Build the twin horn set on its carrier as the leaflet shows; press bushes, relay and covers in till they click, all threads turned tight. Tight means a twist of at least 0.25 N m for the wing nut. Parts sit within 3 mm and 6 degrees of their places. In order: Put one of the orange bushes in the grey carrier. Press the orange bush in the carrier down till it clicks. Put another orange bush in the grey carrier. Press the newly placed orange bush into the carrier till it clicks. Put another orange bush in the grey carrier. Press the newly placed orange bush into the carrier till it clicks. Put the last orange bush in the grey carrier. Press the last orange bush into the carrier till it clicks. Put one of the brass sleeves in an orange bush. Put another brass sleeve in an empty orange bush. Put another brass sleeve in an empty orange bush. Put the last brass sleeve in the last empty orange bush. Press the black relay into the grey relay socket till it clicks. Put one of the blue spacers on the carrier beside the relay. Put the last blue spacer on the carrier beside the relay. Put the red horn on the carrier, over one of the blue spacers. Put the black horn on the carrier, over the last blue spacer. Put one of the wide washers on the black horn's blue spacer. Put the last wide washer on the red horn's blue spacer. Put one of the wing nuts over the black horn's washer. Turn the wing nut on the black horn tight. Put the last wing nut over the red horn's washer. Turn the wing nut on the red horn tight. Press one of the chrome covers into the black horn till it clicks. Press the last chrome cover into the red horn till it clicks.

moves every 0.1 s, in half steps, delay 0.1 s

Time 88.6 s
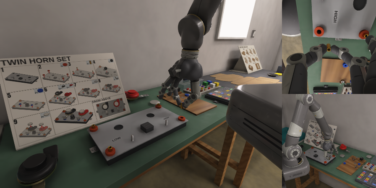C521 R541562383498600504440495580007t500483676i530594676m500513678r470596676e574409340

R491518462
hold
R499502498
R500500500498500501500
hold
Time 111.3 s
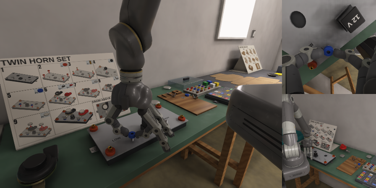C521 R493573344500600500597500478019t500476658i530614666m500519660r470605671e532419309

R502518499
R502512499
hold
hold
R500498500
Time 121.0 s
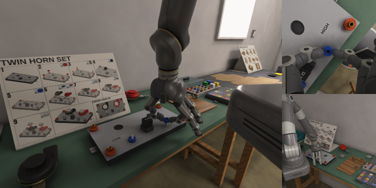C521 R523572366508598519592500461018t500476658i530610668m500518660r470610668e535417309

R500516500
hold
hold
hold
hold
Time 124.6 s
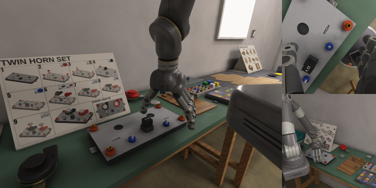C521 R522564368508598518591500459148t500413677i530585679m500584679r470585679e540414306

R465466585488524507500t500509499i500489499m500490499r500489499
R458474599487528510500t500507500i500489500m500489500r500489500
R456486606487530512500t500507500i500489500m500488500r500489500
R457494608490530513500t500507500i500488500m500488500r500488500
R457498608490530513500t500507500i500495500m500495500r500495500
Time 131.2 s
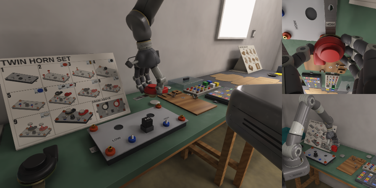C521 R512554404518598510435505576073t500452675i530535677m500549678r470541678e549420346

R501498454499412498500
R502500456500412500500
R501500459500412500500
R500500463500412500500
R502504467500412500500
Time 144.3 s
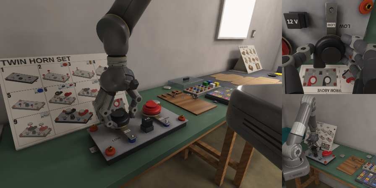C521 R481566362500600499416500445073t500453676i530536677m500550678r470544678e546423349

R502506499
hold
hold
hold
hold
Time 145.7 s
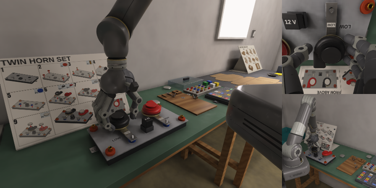C521 R481567362500600499416500445094t500443676i530552678m500560678r470556679e546424349

Rm500497500
R502496499
R502476499
R500458500
R500454500
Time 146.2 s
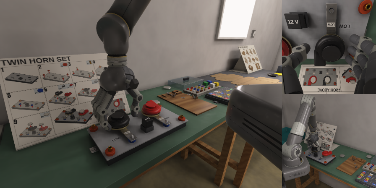C521 R481564362500600499416500445094t500441676i530557678m500558678r470557678e547423349

R500462500
R501478502
hold
hold
hold
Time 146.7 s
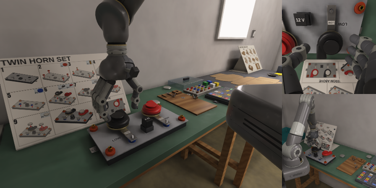C521 R481557362500600499416499445094t500441676i530557678m500558678r470557678e551419346

Rt500498500i500504500m500501500r500504500
Rt500490503i500522500m500509502r500521500
Rt500478503i500541495m500521502r500541494
Rt500475501i500549487m500528500r500549487
Rt500478499i500541483m500523498r500541483
Rt500488498i500527485r500526485
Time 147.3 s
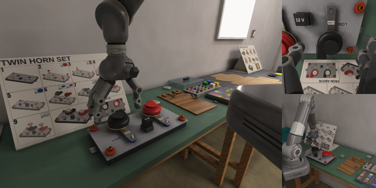C521 R481557362500600499416500445132t500422679i530595675m500578680r470595674e551420346

Rt500491498i500515490
Rt500495498i500508494r500507495
Rr500504497
R511494511t500507499m500491500r500504497
R529486529t500511500m500488500
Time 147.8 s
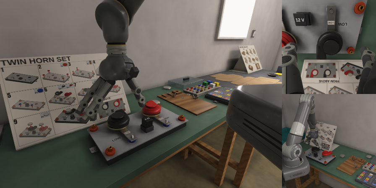C521 R481557362500600499416499445152t500408676i530624658m500591678r470623658e551420346

R548480550500498500500t500511499m500489499
R563478567t500509499m500490499
R574482576500498500500t500508499m500489499
R578488581t500507500m500488500
R579494580t500507500m500487500
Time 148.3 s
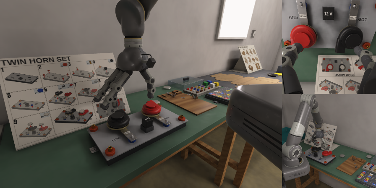C521 R495552377500600499417499444127t500423676i530625657m500573678r470625656e561416348

R578498581501498497500t500507500m500487500
R578500581t500507500m500487500
R578500581500498500500t500508499m500487500
R578500583t500509499m500488497
R578500583502498499500t500509500m500488492
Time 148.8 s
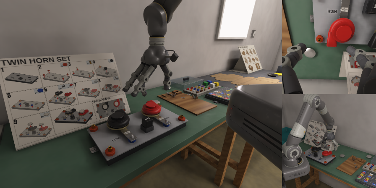C521 R516552399500600499418499442097t500432676i530625657m500553678r470625656e573416353

R578502581t500510500m500487485
R577502579t500510500m500488485
R578500581500498500500t500510500m500489490
R578500581t500510497m500489496
R578500581502498499500t500512490m500489499
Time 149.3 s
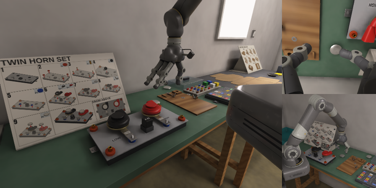C521 R538552421500600499419499441064t500446676i530625657m500533661r470625656e583420360

R578502581t500512487m500495500
R569512571t500513485m500496500
R555528558502498499500t500511490
R538542541t500508494m500498500
R522552522t500506498
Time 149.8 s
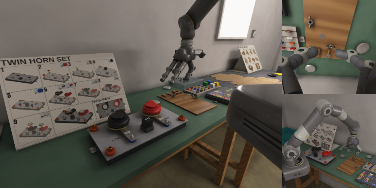C521 R558555442500600499420499440034t500465659i530625657m500523660r470625656e591427370

R510556509t500505500
R503558503t500507501
R500554500t500505500i500498501m500495498r500498502
R500548500t500502500i500500499m500499500r500499500
R497532499t500502499i500499501m500495498r500498502
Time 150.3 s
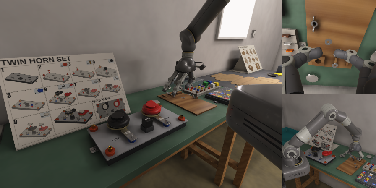C521 R561570445500600500420500439024t500474657i530624658m500521659r470625657e592436378

R497514499t500507497i500496503m500490495r500495504
Rt500501501i500501500m500502501r500501499
R502498499
hold
hold
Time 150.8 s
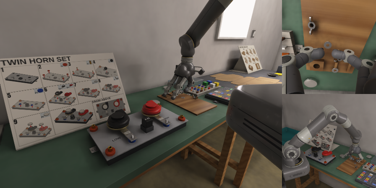C521 R561574445500600500420500439018t500477657i530624657m500518659r470623658e592438379

R501512502
R501524502
R501528502
R500524500
R502518499
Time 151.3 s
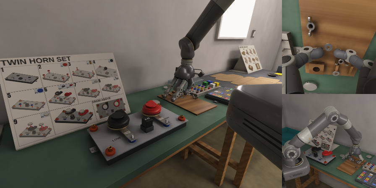C521 R561578445500600500420500439021t500476658i530624657m500521660r470625657e591440381

R502512499
R500506500
hold
hold
R500502500
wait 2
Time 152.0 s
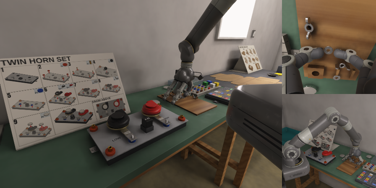C521 R561581445500600500420500439021t500476658i530624657m500521660r470625657e591442383

R500502500t500505500m500495500
hold
hold
Rt500504500m500495500
Rt500499499m500498499r500499501
Rt500501499i500497503m500496498r500494505
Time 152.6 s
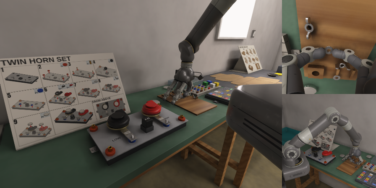C521 R561581445500600500420500439014t500480658i530624657m500517660r470625657e591442383

Ri500493506r500493506
Rt500503499i500492507m500495498r500492506
Ri500493506r500492506
Ri500495504r500492506
Ri500496503r500492505
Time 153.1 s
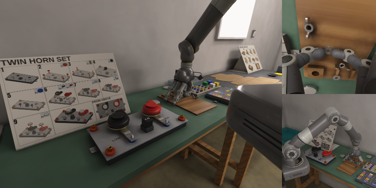C521 R561581445500600500420500439014t500480658i530616665m500517660r470614665e591442383

R500482500r500492505
R500448500r500492505
R497412493
R489390483
R470406458498494501500i500499501
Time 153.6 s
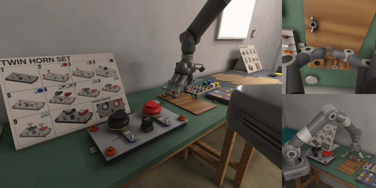C521 R560568444500600500420500439014t500480658i530613667m500517660r470604672e592436378

R448444424498484501500
R433476402500478500500
R425492394499478498500
R425498394497478499500
R428500395498478501500
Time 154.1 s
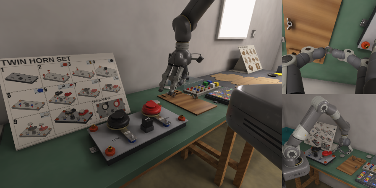C521 R544557421500600500431501427014t500480658i530611668m500517660r470603672e587421363

R430500394498480501500
R429500393498480501500
R427500393498480501500
R428500395498478501500
R428500395500478500500
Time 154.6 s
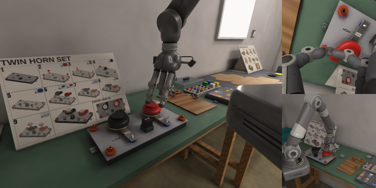C521 R524557392500600500447500415014t500480658i530611668m500517660r470603672e579415352

R430500394500480500500
R427498393498480501500
R430500394498480501500
R429502397498478501500
R429504397498478501500
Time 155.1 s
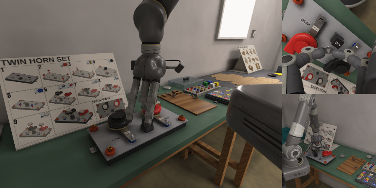C521 R503557360500600500468501405014t500480658i530611668m500517660r470603672e565413344

R440516410498482501500
R457534435498488501500
R474546463499492503500
R490550485
R499540496
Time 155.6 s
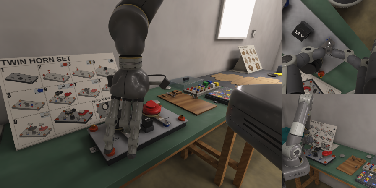C521 R492566344500600500478500402014t500480658i530611668m500516660r470603672e552418345

R500518500
R501502502500500500500
hold
hold
R500508500
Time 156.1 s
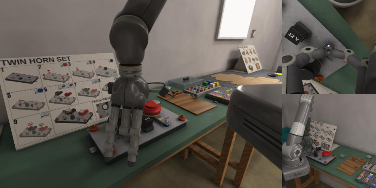C521 R492569344500600500478500402014t500480658i530611668m500516660r470603672e550420346

R500518500
R499520498
R500514500
R501508502
hold
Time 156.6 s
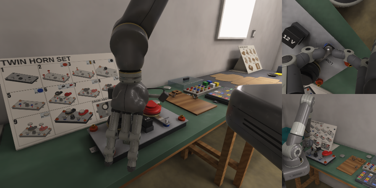C521 R492573344500600500478500402014t500479658i530611668m500516660r470603672e548422347

hold
hold
Rt500501499m500498499
Rt500501500m500499500
Rt500498500m500502500
Rt500497500m500503500
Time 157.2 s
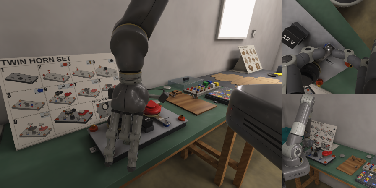C521 R492573344500600500478500402014t500479658i530611668m500517660r470603672e548422348

Rt500496500m500505500r500501499
Ri500507495r500511493
Rt500499500i500510492r500515490
Ri500510492r500515490
R500480500i500509493r500512491
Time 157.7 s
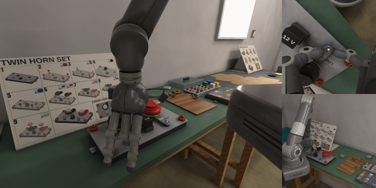C521 R492573344500600500478500402022t500476658i530616664m500521660r470614665e548422348

R500448500i500505496e533470476
R512434523500502500500i500504496r500504496e550466480
R529446562500504500500i500503497r500502498
R541470598500506500500
R547488613499508498500r500501499
